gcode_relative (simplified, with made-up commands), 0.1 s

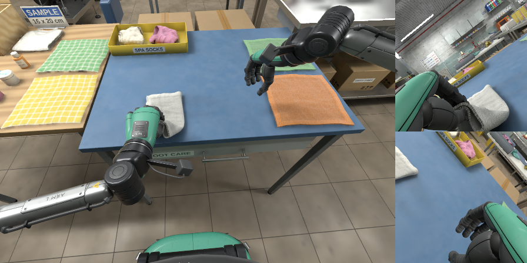R 521 -218 919, 0 0 -100, 94 34 0, 32, tips 15 24 124, 21 70 125, 4 70 125, -13 71 122, -27 72 109. L 448 61 873, 63 -8 -78, -78 4 -63, 0, tips 15 -39 125, 22 -54 127, 4 -52 126, -13 -47 121, -28 -49 109. Base. Head -5 47. Camera 132 -20 1268, 57 -5 -82, -8 -100 0

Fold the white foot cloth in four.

T1 G91 G1 X0.0 Y0.0 Z0.0 A0.0 B0.0 C0.0 S31.6
T2 G91 G1 X5.4 Y0.1 Z4.5 A0.0 B3.0 C-0.5 S0.0
